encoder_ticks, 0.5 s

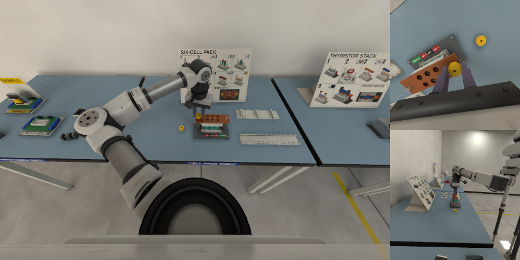R joints -54 89 82 113 87 97 137, 693 -18 937, 0 0 -100, 28 96 0, 27. Torso joints 631. Base. Head 0 53. Camera 244 0 1414, 60 0 -80, 0 -100 0
1434,3065,2984,3332,3043,3157,3607,27,631,0,0,2048,2048,2652

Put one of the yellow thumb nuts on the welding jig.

1433,3060,2972,3333,3041,3165,3914,37,625,0,0,2048,2048,2650
